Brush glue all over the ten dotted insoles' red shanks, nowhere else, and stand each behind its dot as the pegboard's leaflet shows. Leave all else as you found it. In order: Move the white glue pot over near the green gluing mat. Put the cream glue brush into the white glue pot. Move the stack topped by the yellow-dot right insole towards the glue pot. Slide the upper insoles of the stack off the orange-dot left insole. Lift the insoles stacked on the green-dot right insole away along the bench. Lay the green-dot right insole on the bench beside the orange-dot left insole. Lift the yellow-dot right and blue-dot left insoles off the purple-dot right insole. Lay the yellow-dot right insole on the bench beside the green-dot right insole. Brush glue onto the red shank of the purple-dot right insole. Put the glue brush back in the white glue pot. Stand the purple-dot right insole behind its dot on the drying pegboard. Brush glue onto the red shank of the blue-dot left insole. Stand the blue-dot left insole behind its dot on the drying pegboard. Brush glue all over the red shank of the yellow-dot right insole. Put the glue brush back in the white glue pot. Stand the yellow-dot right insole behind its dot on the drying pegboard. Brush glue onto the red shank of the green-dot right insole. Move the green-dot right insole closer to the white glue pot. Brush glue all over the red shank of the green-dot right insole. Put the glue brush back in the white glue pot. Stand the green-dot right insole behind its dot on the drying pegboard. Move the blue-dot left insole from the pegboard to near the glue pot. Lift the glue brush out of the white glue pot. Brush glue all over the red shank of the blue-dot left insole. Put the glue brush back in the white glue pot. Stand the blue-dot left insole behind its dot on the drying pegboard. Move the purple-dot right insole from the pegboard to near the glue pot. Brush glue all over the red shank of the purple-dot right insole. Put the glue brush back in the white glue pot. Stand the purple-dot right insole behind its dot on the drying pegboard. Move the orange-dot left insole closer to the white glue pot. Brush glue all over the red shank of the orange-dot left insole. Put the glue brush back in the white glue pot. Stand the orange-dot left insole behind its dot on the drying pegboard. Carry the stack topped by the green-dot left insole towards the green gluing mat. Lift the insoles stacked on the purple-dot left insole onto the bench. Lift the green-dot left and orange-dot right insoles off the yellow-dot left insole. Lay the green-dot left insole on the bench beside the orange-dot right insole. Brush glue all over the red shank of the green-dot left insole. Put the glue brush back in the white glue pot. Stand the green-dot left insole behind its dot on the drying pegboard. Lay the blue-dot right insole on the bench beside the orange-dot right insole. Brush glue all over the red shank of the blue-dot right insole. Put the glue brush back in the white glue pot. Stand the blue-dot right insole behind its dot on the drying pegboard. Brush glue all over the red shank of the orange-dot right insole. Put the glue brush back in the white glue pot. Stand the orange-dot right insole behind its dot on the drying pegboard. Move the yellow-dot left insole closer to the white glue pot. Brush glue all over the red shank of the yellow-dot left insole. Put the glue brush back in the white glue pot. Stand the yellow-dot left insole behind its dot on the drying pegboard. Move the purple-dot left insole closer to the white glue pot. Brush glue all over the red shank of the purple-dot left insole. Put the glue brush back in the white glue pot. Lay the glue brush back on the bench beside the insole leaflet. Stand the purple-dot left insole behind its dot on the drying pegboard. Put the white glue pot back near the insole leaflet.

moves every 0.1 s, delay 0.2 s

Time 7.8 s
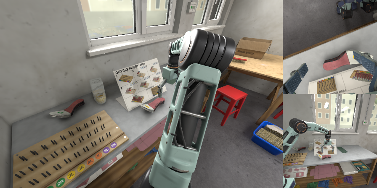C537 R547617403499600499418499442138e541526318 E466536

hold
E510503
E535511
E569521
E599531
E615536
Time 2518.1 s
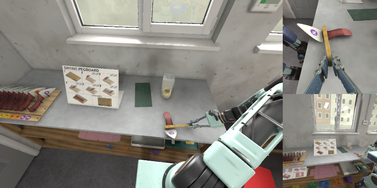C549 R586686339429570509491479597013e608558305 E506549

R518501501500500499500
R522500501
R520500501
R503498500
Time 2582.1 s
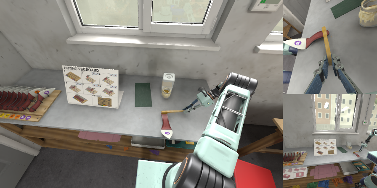C549 R586686369428567481497523597013e594583327 E506549

R499490482503501500500
R498489468502500500500
R499494464501499500500
R499499480
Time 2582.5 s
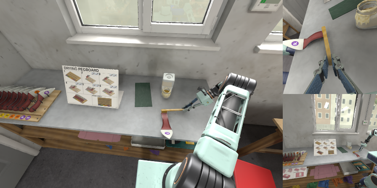C549 R586685369428568484497520598013e595581327 E506549

R500503500499500500500
R500505513497500499500
R501505518497499499500
R501504520498500499500
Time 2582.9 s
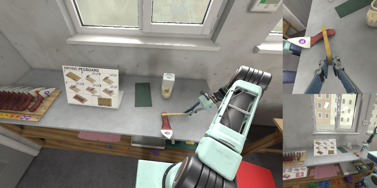C549 R585684361428568485497519598013e596573324 E506549

R501504520498500499500
R501504519500500499500
R501504516502500500500
R500497501503501500500
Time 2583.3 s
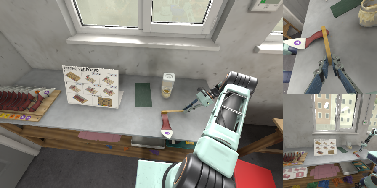C549 R586686369430569481497523597013e594582328 E506549

R498490482503501500500
R499489468
R499494464501499500500
R499500479500499500500
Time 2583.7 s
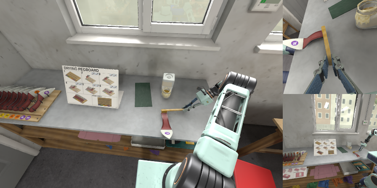C549 R585685369430569484497520598013e594579327 E506549

R500503500498499500500
R501505513497499500500
R501505518498500499500
R500504520498500499500
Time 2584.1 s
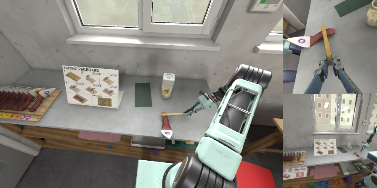C549 R585684361430570484497519598013e595572325 E506549

R500504520498500499500
R501505520500500499500
R502503516502501499500
R500495497503501500500
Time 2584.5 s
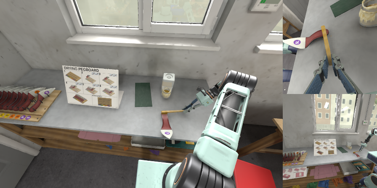C549 R586685368431570481496523597013e593581328 E506549

R499489478503500500500
R499490480
hold
R500500500
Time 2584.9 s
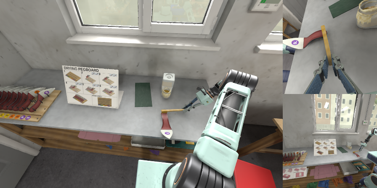C549 R586684368431571484497520598013e593577327 E506549

hold
hold
hold
hold
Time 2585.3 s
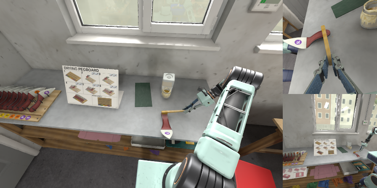C549 R585683367431571483497520598013e593575326 E506549

R498499487501500500500
R496499477
R497501485
R498504499499500500500
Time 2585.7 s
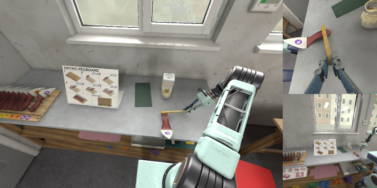C549 R585683366431571483497520598013e594573326 E506549

R499505511498499500500
R501504517497500499500
R501504520497500499500
R501504520498500499500
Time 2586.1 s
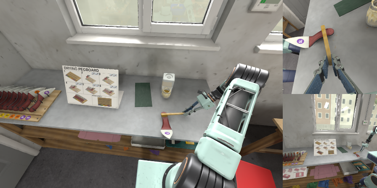C549 R584684362431571484497519598013e594572326 E506549

R501504520500500499500
R501503516502501499500
R500497500503501500500
R498491482503500500500
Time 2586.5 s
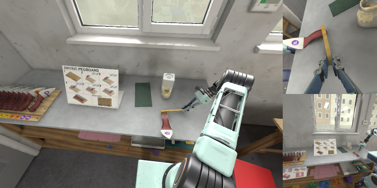C549 R585686371433572480496523597013e592581329 E506549

R499490468503500500500
R499493463
R500499479
R500503500498499500500
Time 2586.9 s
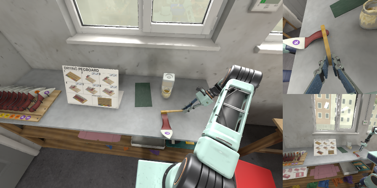C549 R584684366433573484497519598013e593572326 E506549

R500505514497499499500
R500505519498500499500
R501504519498500499500
R501504519498500499500
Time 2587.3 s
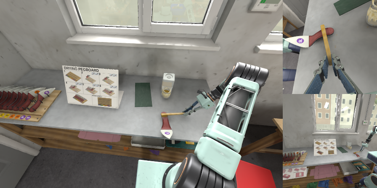C549 R584684363433573483497521598013e592571326 E506549

R501505520500500499500
R501504517502500500500
R500497500503500500500
R498490482503501500500
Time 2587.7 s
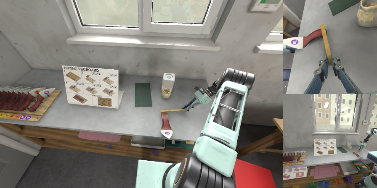C549 R585686371435573481497523597013e591579329 E506549

R498489468503501500500
R499494464
R500499480499499500500
R500503500
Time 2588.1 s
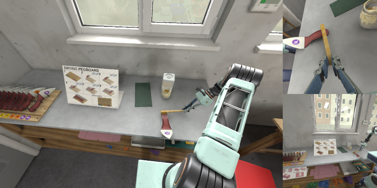C549 R584683365434574485498518598013e592570326 E506549

R500505513497499499500
R501505518497500499500
R501504520498500499500
R501504520498500499500
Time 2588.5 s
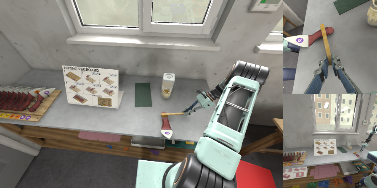C549 R584684362435574483497519598013e592569326 E506549

R501505520500500499500
R501504517502500500500
R500497501503501500500
R498490481503501500500
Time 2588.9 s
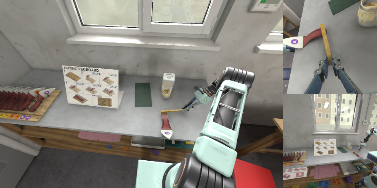C549 R585686371436574480497523597013e590578329 E506549

R499489467503500500500
R499493464
R499499480
R499503500498499500500
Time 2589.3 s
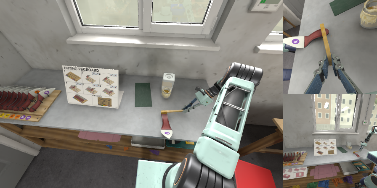C549 R584683366436575484497519598013e591569326 E506549

R500505513497499499500
R501505518498500499500
R501504519498500499500
R501504519498500499500
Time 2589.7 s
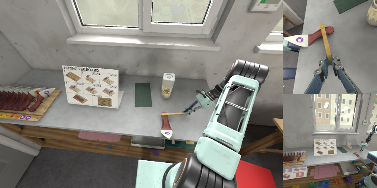C549 R584684363437575482497521598013e591568326 E506549

R501505520500500499500
R502504517502500499500
R500497500503500500500
R498490482503501500500
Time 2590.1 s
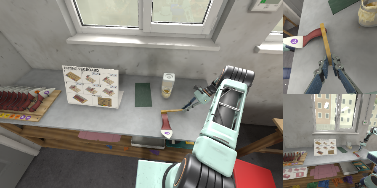C549 R585686371438576480497523597013e589577330 E506549

R499489468503501500500
R499493464
R499499480
R500504500498499500500
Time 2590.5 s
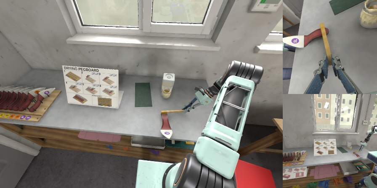C549 R584683365438577484498518598013e590567326 E506549

R500505514497499499500
R500505519497499499500
R501504519498500499500
R501505519498500499500
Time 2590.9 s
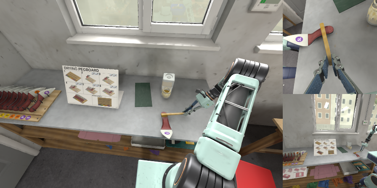C549 R584684363438577482497520598013e590567326 E506549

R502504520500500499500
R501503517502500499500
R499496498503501500500
R496489480503501500500
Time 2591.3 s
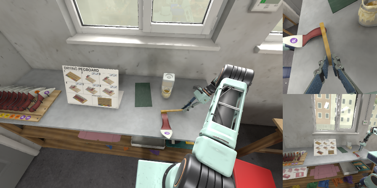C549 R585686371439577479496523597013e588576330 E506549

R497490481
hold
hold
hold
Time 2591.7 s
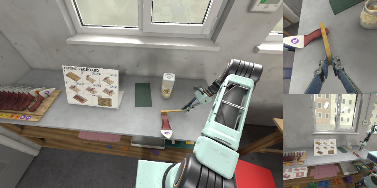C549 R584683368440578484498519598013e589567328 E506549

hold
hold
hold
hold
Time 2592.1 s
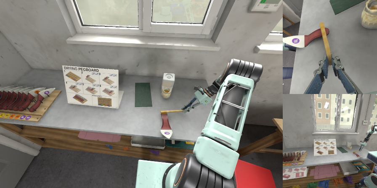C549 R584683367440578483497520598013e588568328 E506549

R498498488501500500500
R497498479
R498500487500500499500
R499503500499499499500
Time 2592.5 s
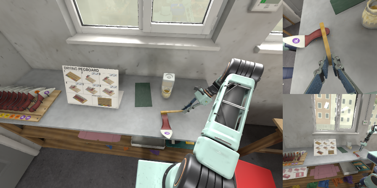C549 R583683365440578483497519598013e589566326 E506549

R499504510498499499500
R500504514497500499500
R501503516497500499500
R502503516
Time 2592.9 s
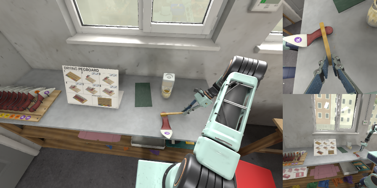C549 R583683364441578482497520598013e588565327 E506549

R502504515500500499500
R502503512502500499500
R501496499503500500500
R499490483503500500500
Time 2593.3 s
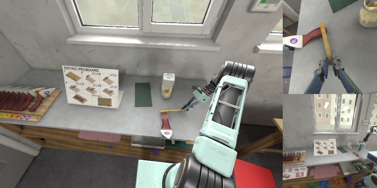C549 R583685371442579479497523597013e587572330 E506549

R498491473503500500500
R497496473
R499501486
R500503502498500499500
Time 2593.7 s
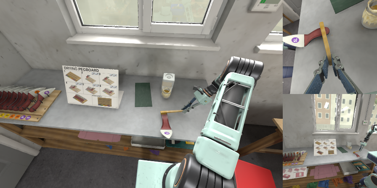C549 R583682365442580483497518598013e587564327 E506549

R500504511497500499500
R500504515497499499500
R501504516498499499500
R501504516499500499500
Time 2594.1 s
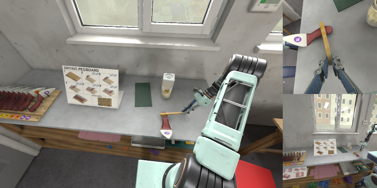C549 R583683364442580482497520598013e587564327 E506549

R502504516
R502502513502500499500
R501496499503500500500
R499490483503501500500
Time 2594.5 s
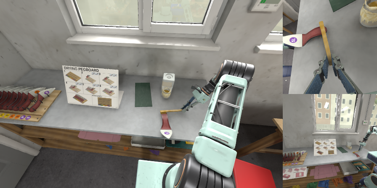C549 R583685371444580479497523597013e586571330 E506549

R498491473502501500500
R497495472501500500500
R498501486
R500504502498499500500
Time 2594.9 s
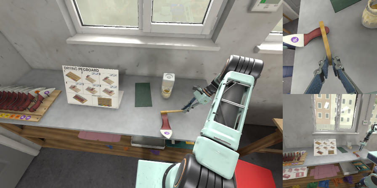C549 R583682365444581483498519598013e586563327 E506549

R500505511497499499500
R500504515498500499500
R501503516498500499500
R502503516498500499500
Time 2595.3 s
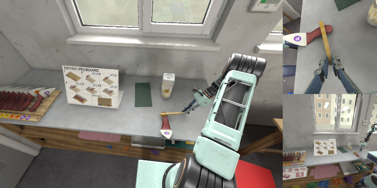C549 R583683363444581481497521598013e586563327 E506549

R502504516500500499500
R502503512502500499500
R501496498503500500500
R498490483503500500500
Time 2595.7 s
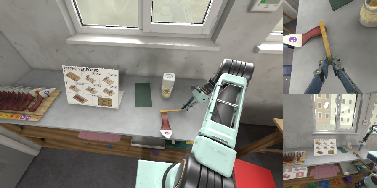C549 R583684370445581479497523597013e585570330 E506549

R497491474
R497495472501500500500
R499501485
R500504502499500500500
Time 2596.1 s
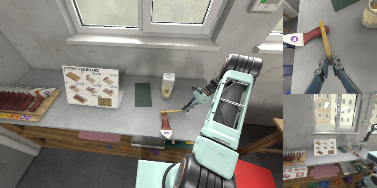C549 R583682366446582483497519598013e585562327 E506549

R500505512497499499500
R500504515497499499500
R501503516498500499500
R501503516498500499500
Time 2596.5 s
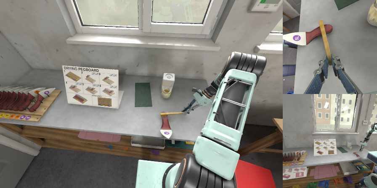C549 R583683364446582481497520598013e585562327 E506549

R502504516500500499500
R503503512502500499500
R504494490503501500500
R506484466505501500500
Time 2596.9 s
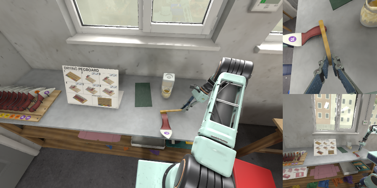C549 R583685371448582479496523597013e583568331 E506549

R507486455515500501500
R506495456526499501500
R504499465524500501500
R502499481512500500500
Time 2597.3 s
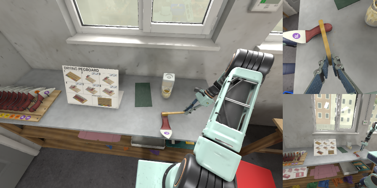C549 R586681360447584490497510599013e587554322 E506549

hold
hold
hold
hold
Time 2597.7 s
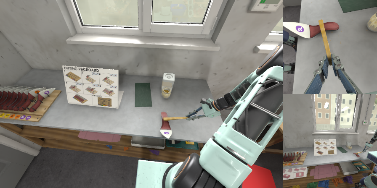C549 R587680351447584509497488599013e595546310 E506549

hold
hold
R494502518486500501500
R488504536472500501500
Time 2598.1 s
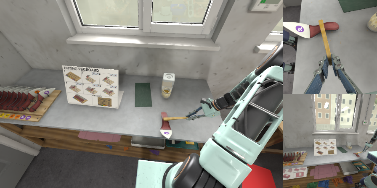C549 R587680351447584508497489599013e595546310 E506549

R487507533474499499500
R493506516488500498500
R499504509497501498500
R501503513499500499500
